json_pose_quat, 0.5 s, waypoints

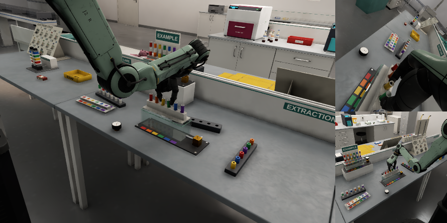R 550 103 164, 0 -1 -100, -19 98 -1, 22, tips 20 28 149, 20 83 150, 8 54 76, -13 52 67. Base. Camera -92 -591 587, 61 65 -45, 75 -66 5
{"arm": {"position": [0.550, 0.103, 0.164], "rotation": [0.001, -0.096, 0.995, -0.004], "gripper": 0.022, "thumb": [0.020, 0.028, 0.149], "index": [0.020, 0.083, 0.150], "middle": [0.008, 0.054, 0.076], "ring": [-0.013, 0.052, 0.067]}, "base": [0.000, 0.000, 0.000]}

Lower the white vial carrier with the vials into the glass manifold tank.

{"arm": {"position": [0.550, 0.103, 0.162], "rotation": [0.002, -0.095, 0.995, -0.002], "gripper": 0.006, "thumb": [0.020, 0.043, 0.146], "index": [0.022, 0.068, 0.147], "middle": [0.008, 0.053, 0.076]}}
